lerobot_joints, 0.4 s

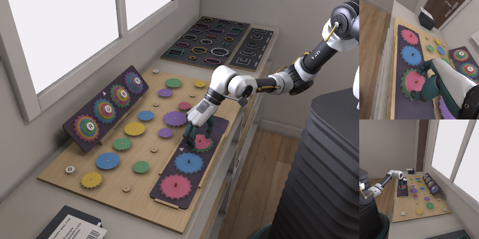R joints -9 30 121 31 -70 1, 402 -302 37, 1 0 -100, 96 26 1, 54, tips 15 13 124, 23 81 125, 6 83 126, -11 43 56, -22 41 51. Torso joints 382. Base. Camera 793 435 756, -31 -73 -61, -93 38 2
{"j1.pos": -8.5, "j2.pos": 30.3, "j3.pos": 121.1, "j4.pos": 31.1, "j5.pos": -69.8, "j6.pos": 0.5, "grip.pos": 56, "thumb_x.pos": 15.1, "thumb_y.pos": 13.0, "thumb_z.pos": 124.2, "index_x.pos": 23.2, "index_y.pos": 80.9, "index_z.pos": 125.2, "middle_x.pos": 5.8, "middle_y.pos": 82.7, "middle_z.pos": 125.5, "ring_x.pos": -10.5, "ring_y.pos": 43.3, "ring_z.pos": 55.6, "little_x.pos": -22.0, "little_y.pos": 41.5, "little_z.pos": 50.6, "t1.pos": 381.6, "forward.pos": 0.0, "left.pos": 0.0, "turn_left.pos": 0.0}

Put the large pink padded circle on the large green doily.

{"j1.pos": -8.6, "j2.pos": 30.1, "j3.pos": 120.9, "j4.pos": 30.9, "j5.pos": -69.5, "j6.pos": 0.3, "grip.pos": 63, "thumb_x.pos": 15.1, "thumb_y.pos": 7.6, "thumb_z.pos": 124.8, "index_x.pos": 23.2, "index_y.pos": 87.9, "index_z.pos": 125.7, "middle_x.pos": 5.8, "middle_y.pos": 87.7, "middle_z.pos": 125.5, "ring_x.pos": -9.5, "ring_y.pos": 40.8, "ring_z.pos": 59.7, "little_x.pos": -21.1, "little_y.pos": 39.5, "little_z.pos": 54.2, "t1.pos": 381.7, "forward.pos": 0.0, "left.pos": -0.1, "turn_left.pos": 0.0}
